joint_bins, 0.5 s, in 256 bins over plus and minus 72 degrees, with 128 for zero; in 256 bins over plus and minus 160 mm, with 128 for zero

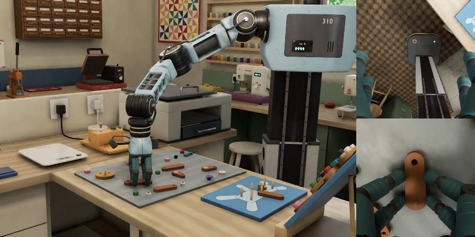R joints 20 62 -31 62 -111 71 -28, 418 -559 23, 0 0 -100, -96 -27 0, 20, tips 19 -19 130, 19 18 130, -19 21 131, -19 -20 131. L joints 110 39 -83 110 -68 103 -16, 396 112 414, 0 0 -100, 0 -100 0, 112, tips 19 66 131, 19 -66 131, -19 -66 131, -19 66 131. Torso joints 867. Base. Camera 1587 -415 455, -98 -3 -21, -3 100 2

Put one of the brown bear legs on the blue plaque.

132 130 130 154 123 144 189 12 128 128 128 128 128 128 128 128 128 128 128 128 128 128 128 128 128 128 128 255 128 128 128 128 128 128 128 128 128 128 128 128 128 128 128 128
